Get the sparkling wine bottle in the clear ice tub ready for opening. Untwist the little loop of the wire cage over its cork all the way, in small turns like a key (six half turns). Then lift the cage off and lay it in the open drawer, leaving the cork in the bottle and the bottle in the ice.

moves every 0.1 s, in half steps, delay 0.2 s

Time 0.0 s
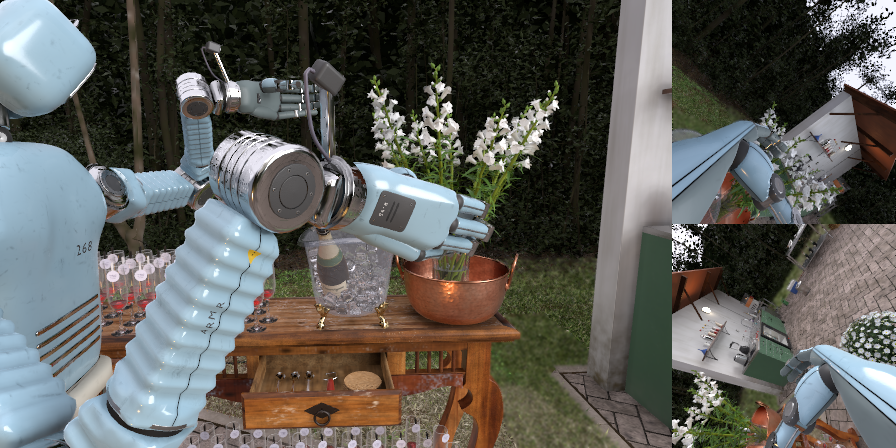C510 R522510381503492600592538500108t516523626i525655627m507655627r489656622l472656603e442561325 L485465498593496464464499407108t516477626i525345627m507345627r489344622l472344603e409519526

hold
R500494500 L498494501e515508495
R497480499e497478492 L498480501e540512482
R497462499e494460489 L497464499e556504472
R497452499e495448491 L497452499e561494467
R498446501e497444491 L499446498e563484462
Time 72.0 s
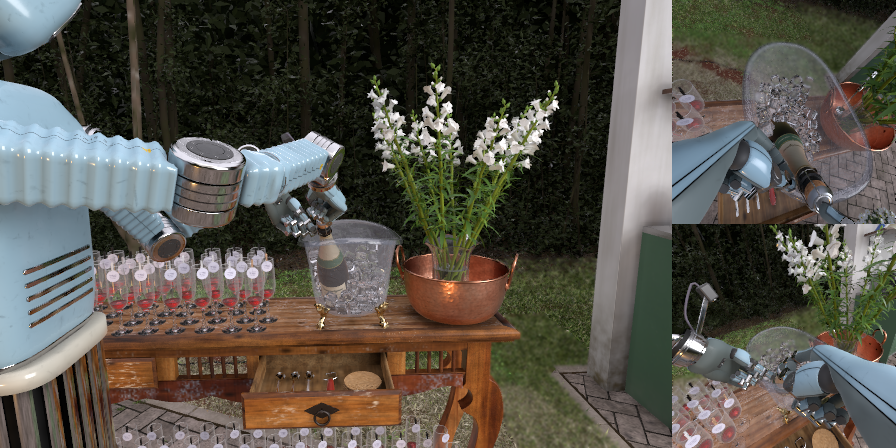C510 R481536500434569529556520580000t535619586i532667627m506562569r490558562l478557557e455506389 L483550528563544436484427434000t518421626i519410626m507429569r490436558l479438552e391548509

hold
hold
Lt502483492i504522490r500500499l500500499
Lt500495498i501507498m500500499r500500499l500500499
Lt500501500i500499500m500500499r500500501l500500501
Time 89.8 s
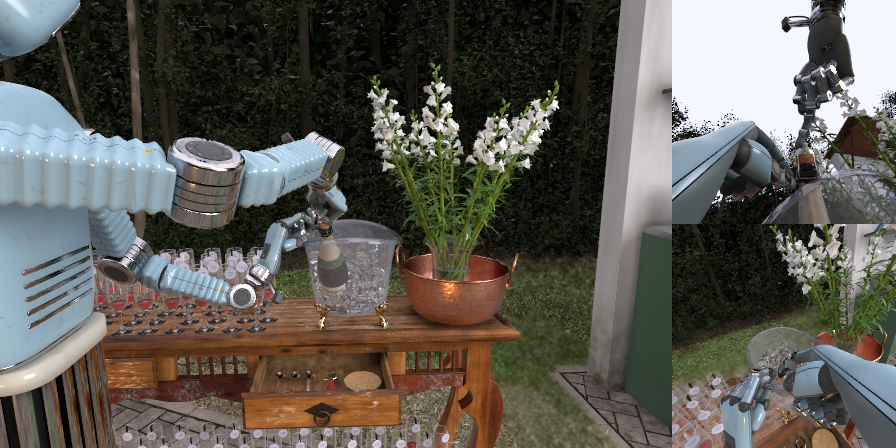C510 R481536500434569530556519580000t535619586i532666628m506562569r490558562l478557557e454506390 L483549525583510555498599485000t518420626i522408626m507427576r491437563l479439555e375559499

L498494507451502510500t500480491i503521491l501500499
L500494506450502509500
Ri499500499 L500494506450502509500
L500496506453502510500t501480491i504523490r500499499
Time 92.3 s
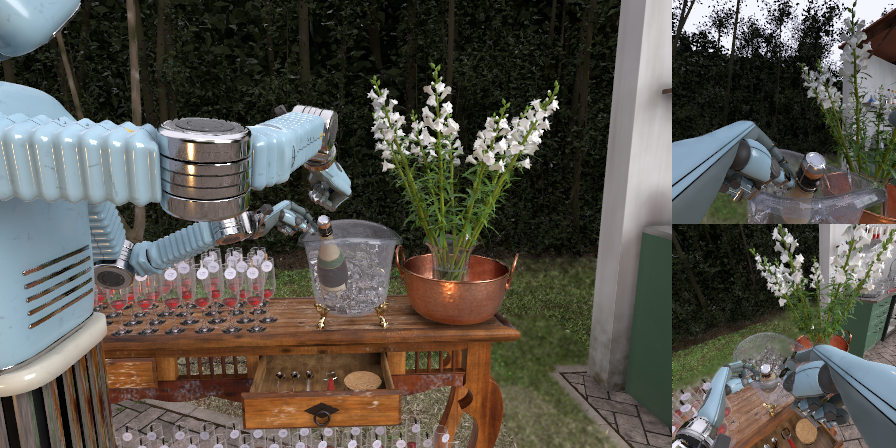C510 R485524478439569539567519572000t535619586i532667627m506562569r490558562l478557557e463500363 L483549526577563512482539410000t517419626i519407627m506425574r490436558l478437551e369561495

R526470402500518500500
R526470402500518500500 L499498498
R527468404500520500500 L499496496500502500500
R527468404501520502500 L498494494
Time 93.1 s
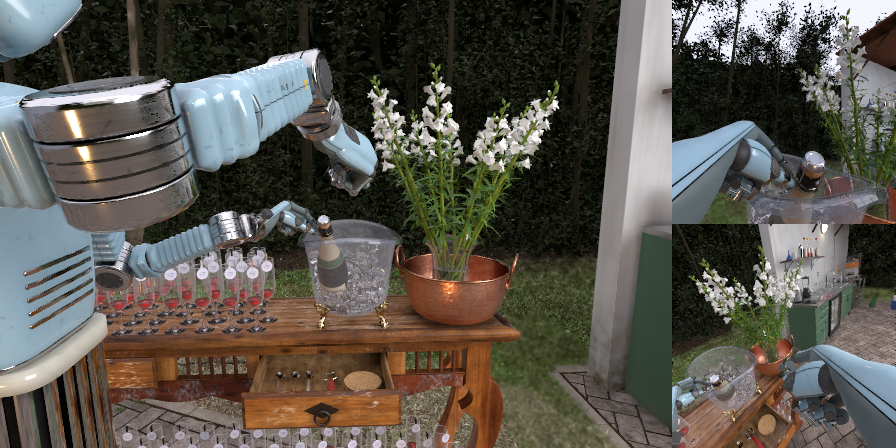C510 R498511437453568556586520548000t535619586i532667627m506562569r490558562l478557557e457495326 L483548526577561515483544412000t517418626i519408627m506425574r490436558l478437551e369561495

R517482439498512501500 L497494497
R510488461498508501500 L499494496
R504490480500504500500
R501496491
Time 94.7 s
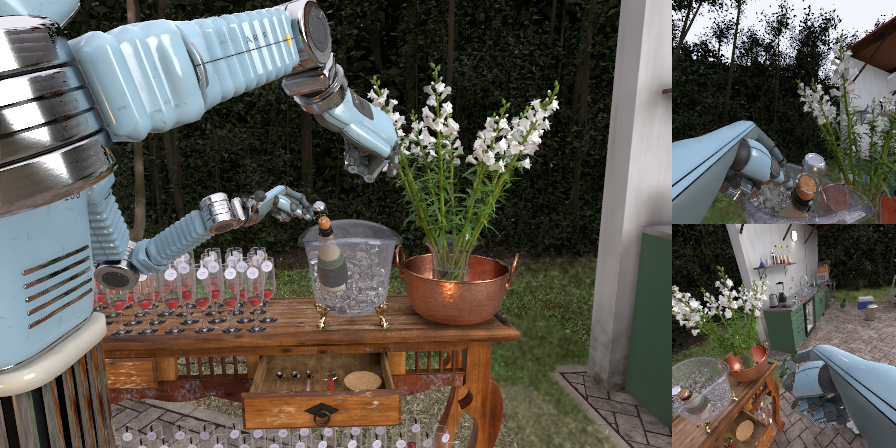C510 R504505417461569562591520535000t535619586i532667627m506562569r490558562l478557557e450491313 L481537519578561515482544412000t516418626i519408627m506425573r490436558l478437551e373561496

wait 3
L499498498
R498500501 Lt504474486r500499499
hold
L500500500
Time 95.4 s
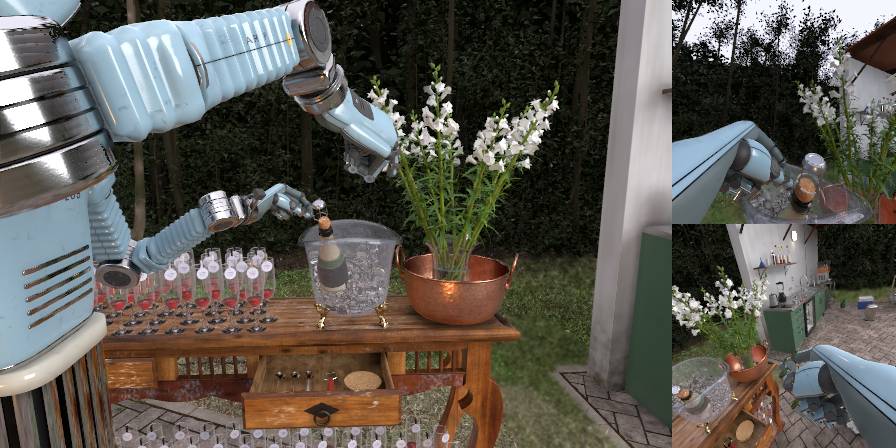C510 R504505417461569562592520535000t535619586i532667627m506562569r490558562l478557557e450491313 L481537518578561515482544412000t516418626i519408627m506425573r490436558l478437551e373561496

hold
L501500497
L508498480503502503500
L515498457506504506500
L525498432510508509500e539508491
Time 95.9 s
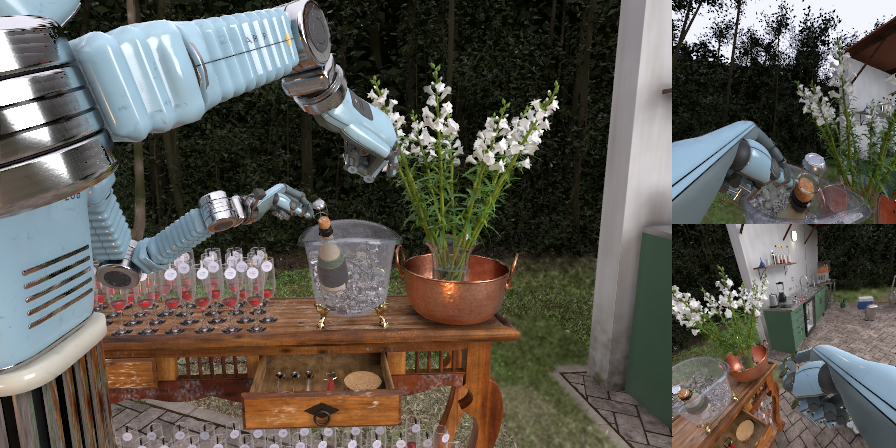C510 R504505417461569562592520535000t535619586i532667627m506562569r490558562l478557557e450491313 L481537517577561515482544412000t516418625i519408627m506426573r490435558l478437551e373561496

L534500413513512514500e553508488
L537512409517514518500e551508489
L537528418520516521500
L532550445522518522500
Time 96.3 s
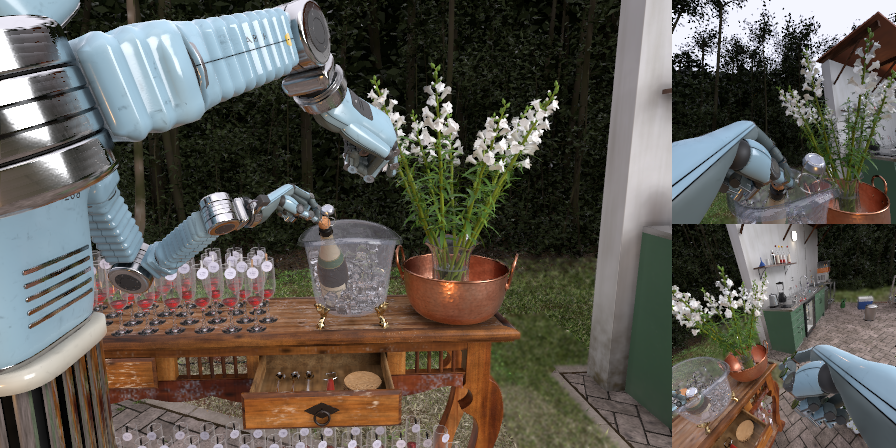C510 R504505417461569562592520535000t535619586i532667627m506562569r490558562l478557557e450491313 L487537502573567515472549418000t516418625i519408627m506426573r490435558l478437551e382563494

R500498500 L524566473523520524500
L518578492523520524500e473480532
L516584499521520525500e476476536
L516586499521520525500e481480532
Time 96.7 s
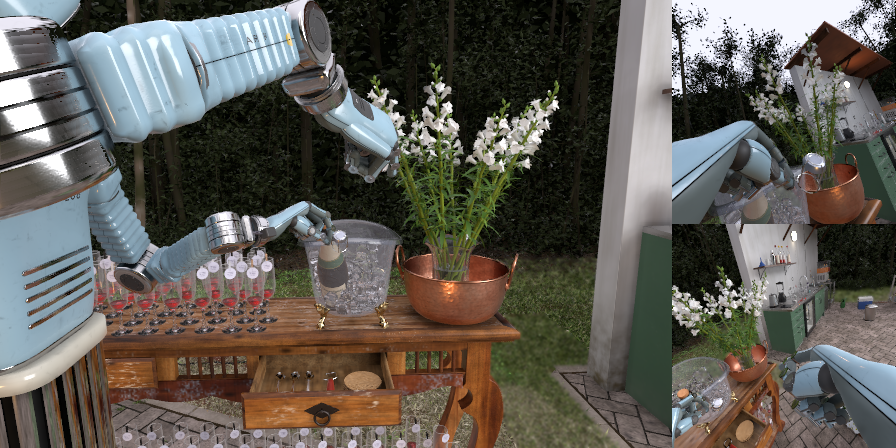C510 R504505417461569562592520535000t535619586i532667627m506562569r490558562l478557557e450491313 L494549491563576519453556431000t516418625i519408627m506426573r490435558l478437551e386563493

L516584499523520524500e490482527
L517584501523520524500e497482522
L517584501521520525500e503484520
L516582503521518525500e508486518
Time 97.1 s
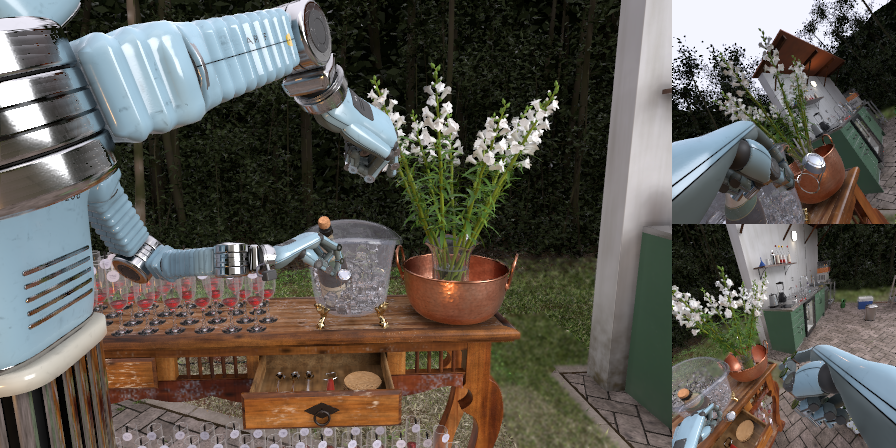C510 R504505417461569562592520535000t535619586i532667627m506562569r490558562l478557557e450491313 L497568492551582524434556450000t516418625i519408627m506426573r490435558l478437551e383559499

L516582505521518525500e513486514
L518580509523520524500e518484515
L515582514522520522500e519486513
L515582518520518523500e523488511
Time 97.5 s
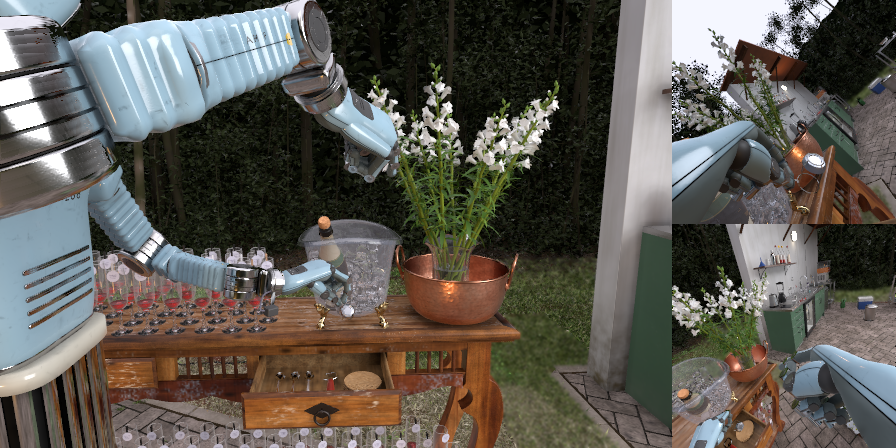C510 R504504417461569562592520535000t535619586i532667627m506562569r490558562l478557557e450491313 L500587493540586532419549469000t516418625i519408627m506426573r490435558l478437551e384556503

L515580518521518525500t505474487i506532482
L515580520523518524500
L513582521522518522500
L510580516517514518500
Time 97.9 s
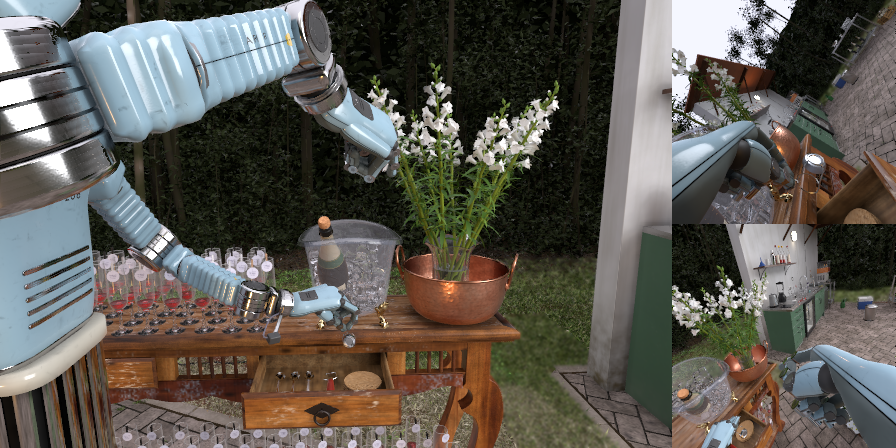C510 R504505417461569562592520535000t535619586i532667627m506562569r490558562l478557557e450491313 L503605497529586542408537489000t517418626i519408627m506425573r490435558l478437551e390553505

L508576510511510513500
L504574505504506507500e522518471
L501570502e520522466
L499558498
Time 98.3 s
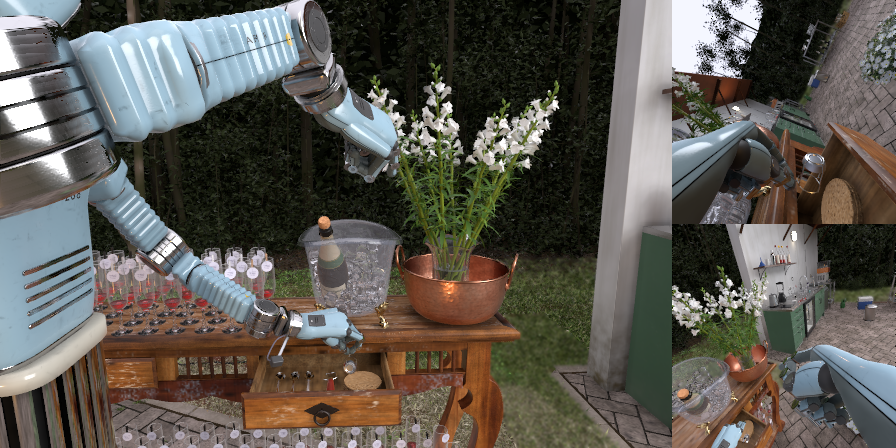C510 R504505417461569562592520535000t535619586i532667627m506562569r490558562l478557557e450491313 L505623501524584550404526501000t517419626i519408627m506425573r490435558l478437551e395555502

L499548496
L497538499
L500532500
L500518500
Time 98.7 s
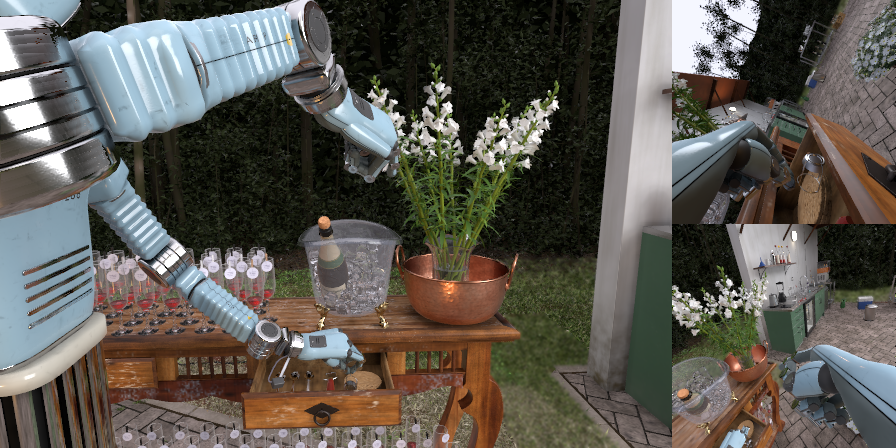C510 R504505417461569562592520535000t535619586i532667627m506562569r490558562l478557557e450491313 L505635501524584549404526502000t517419626i519408627m506425573r490435558l478437551e399560494

L500506500501500502500
hold
hold
hold
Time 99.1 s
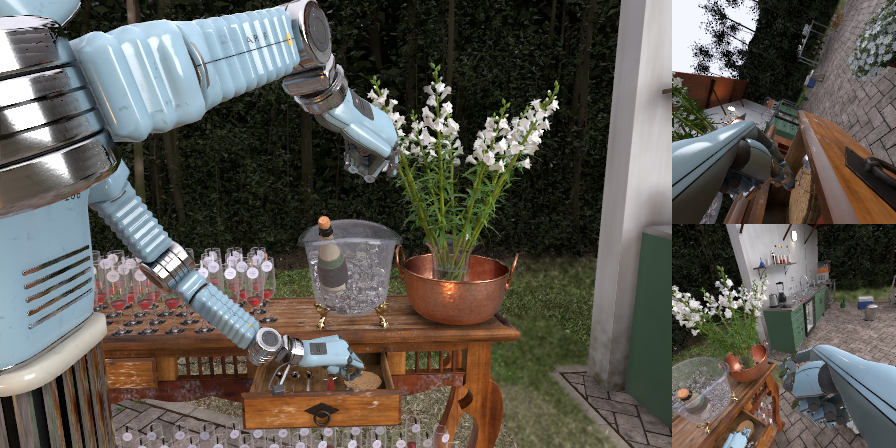C510 R504505417461569562592520535000t535619586i532667627m506562569r490558562l478557557e450491313 L505639501523584549403526502000t517419626i519408627m506425573r490435558l478437551e401561491

hold
L498498501
hold
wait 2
L500506500
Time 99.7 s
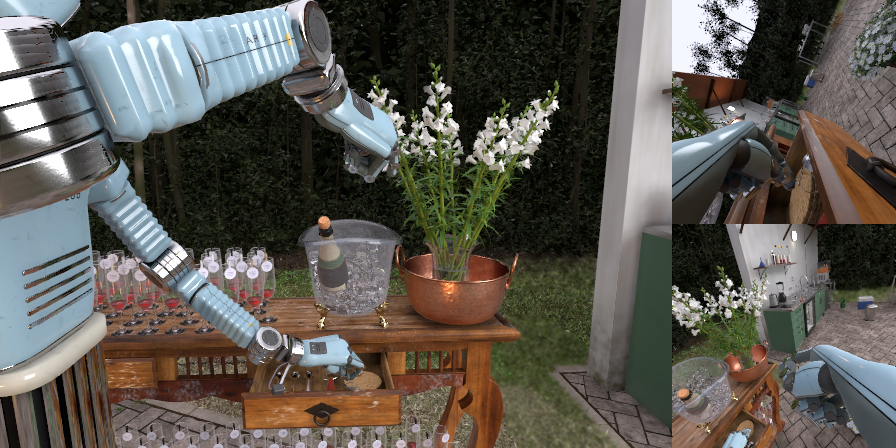C510 R504505417461569562591520535000t535619586i532667627m506562569r490558562l478557557e450491313 L505638501523584549403525502000t517419626i519408627m506425573r490435558l478437551e401561491

L500512500
L499516498
L499514498
L500508500
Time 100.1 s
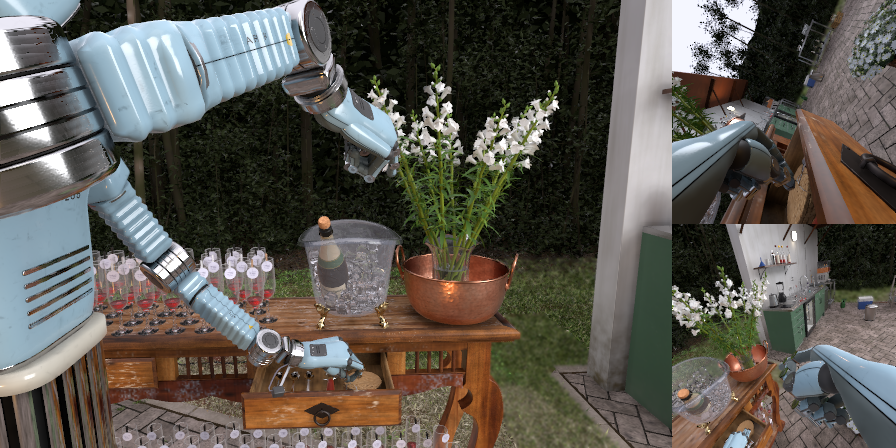C510 R504505417461569562592520535000t535619586i532667627m506562569r490558562l478557557e450491313 L505640501523584549403525502000t517419626i519408627m506425573r490435558l478437551e402561491

hold
hold
hold
Lt502486495i503517493m500501499
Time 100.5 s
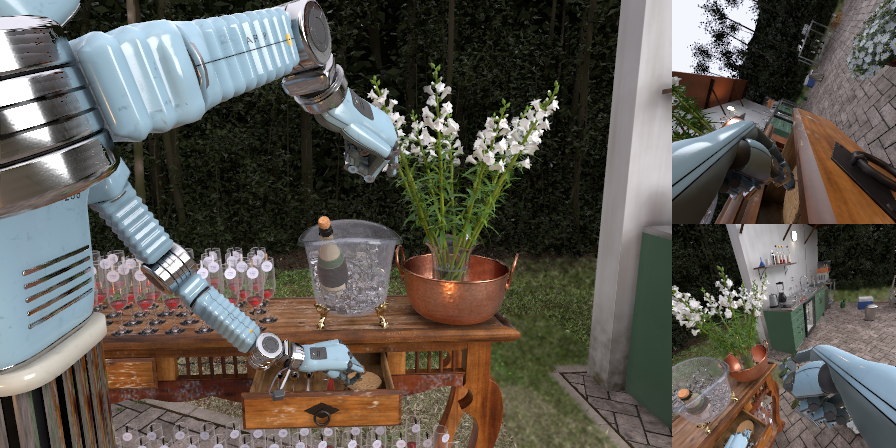C510 R504505417461569562592520535000t535619586i532667627m506562569r490558562l478557557e450491313 L505642501523584549403526502000t517419626i519408627m506425573r490435558l478437551e403562489

Lt500501500i500501500l500500501
Lt500501500i500498500m500501500l500500501
Lt500503500i500496500m500501500l501500500
Lt499506501i498487500m500503502r500500502l501500502
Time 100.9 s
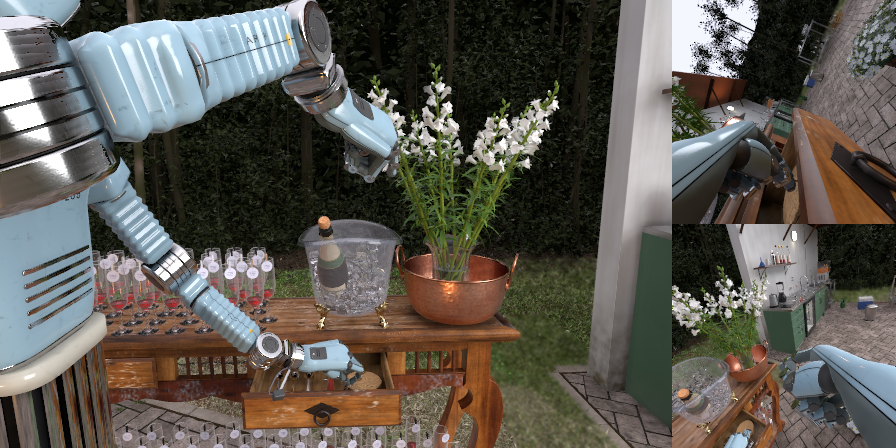C510 R504505417461569562592520535000t535619586i532667627m506562569r490558562l478557557e450491313 L505642501523584549403525502000t517421626i518407627m506424573r490435558l478437551e403562489

Lt499513501i498482500r500502508l502502506
Lt499509500i498487500m500506506r500501505l501501504
Lt499503499i499495500m500504503r500501508l502503505
L500488500r500499504l501501504
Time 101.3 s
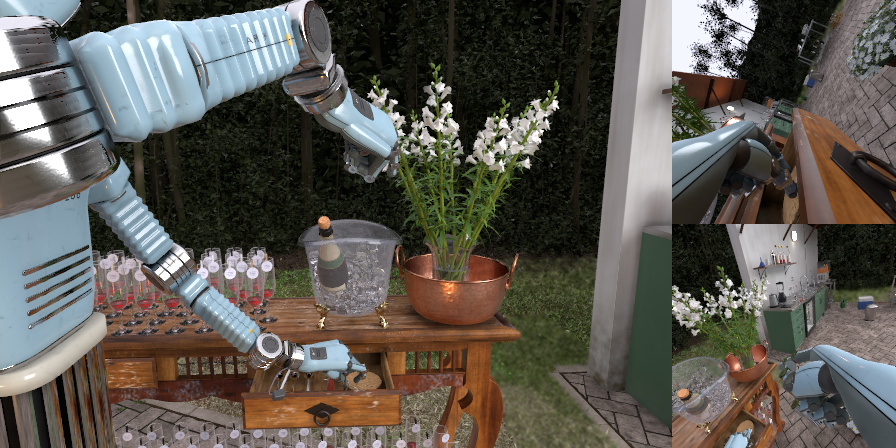C510 R504505417461569562592520535000t535619586i532667627m506562569r490558562l478557557e450491313 L505642501523584549403525502006t517431628i517392628m506425574r490436562l479439556e403562489

L499466498m501501501r500499504l501501504
L499440496499500498500t500498498m501501502r500500503
L497418492t500498498r500500503l501499502
L491406486502502495500t499498499l501499502e466470554
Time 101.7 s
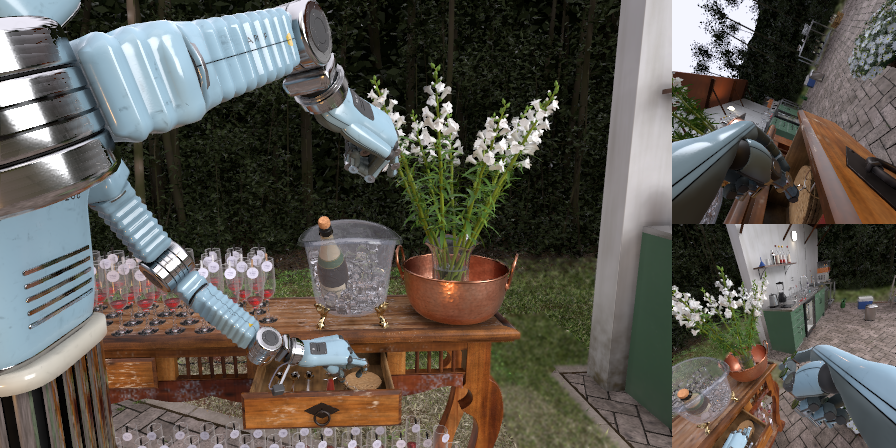C510 R504505417461569562591520535000t535619586i532667627m506562569r490558562l478557557e450491313 L505637501523584549403526502008t517434628i516390628m507427577r490436567l479440561e401561491

L482404472502506489500m500502501r500500502e462470549
L474408460503510484500m500501501r500501502
L467410454502512480500m500501501
L464414451502512476500
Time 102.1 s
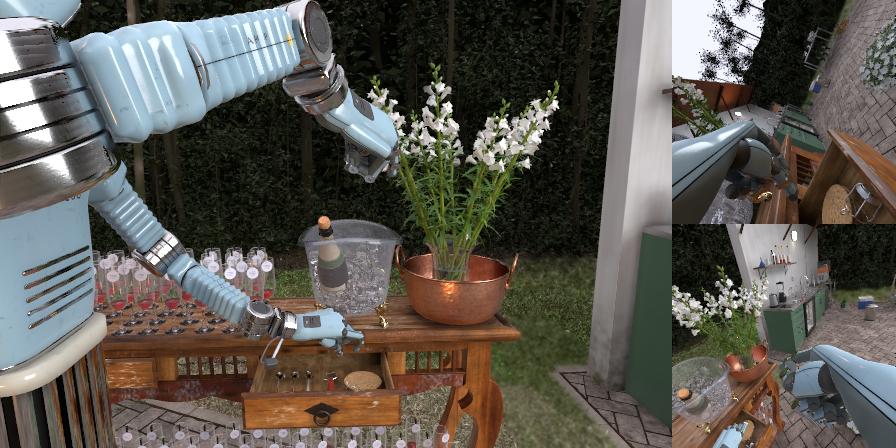C510 R504505417461568562591520535000t535619586i532667627m506562569r490558562l478557557e450491313 L503616496529582549405531505006t518432627i516390628m507429579r491436570l479439563e393556502

L464416449504512475500
L466420450502512476500m500501501e462488513
L467424454503512478500
L473436463502510480500
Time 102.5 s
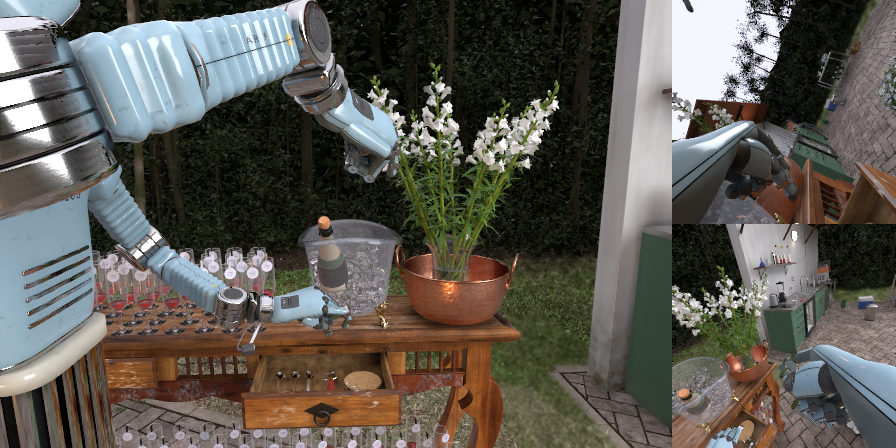C510 R504505417461568562591520535000t535619586i532667627m506562569r490558562l478557557e450491313 L496597485546575548412546514006t517432626i516391628m507429579r491437572l479439563e382553506

L482454472501508485500
L490474482501504491500
L496490493
L499498498
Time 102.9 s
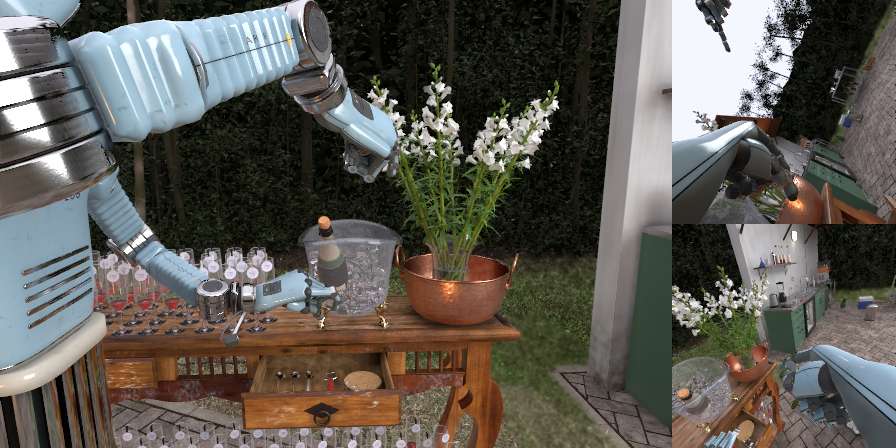C510 R504505417461568562591520535000t535619586i532667627m506562569r490558562l478557557e450491313 L491585478558568545419556521006t517432626i516391628m507429579r491437572l479439563e376551508

hold
hold
hold
hold
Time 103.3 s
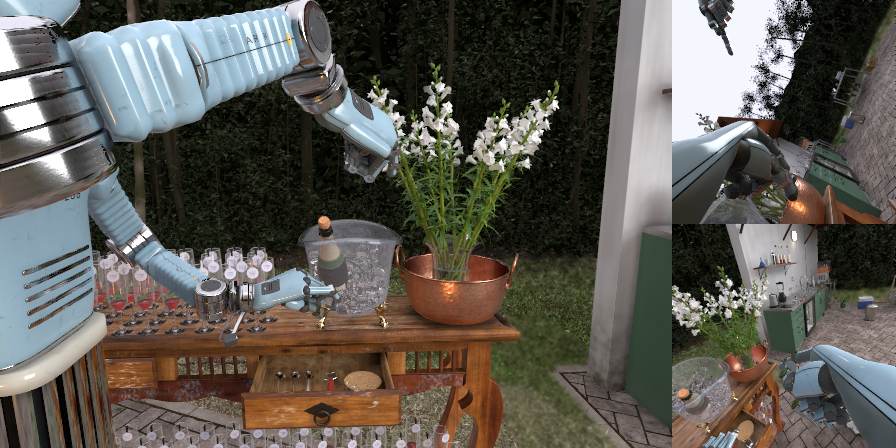C510 R504505417461569562591520535000t535619586i532667627m506562569r490558562l478557557e450491313 L491584477559567545420556521006t517432626i516391628m507429579r491437572l479439563e375551508

hold
hold
hold
hold
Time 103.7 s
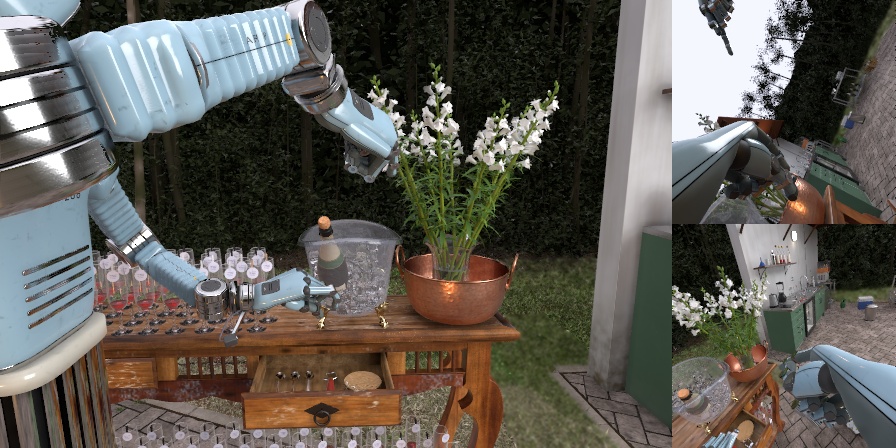C510 R504505417461569562592520535000t535619586i532667627m506562569r490558562l478557557e450491313 L491584477559567545420556521006t517432626i516391628m507429579r491437572l479439563e375551508

done
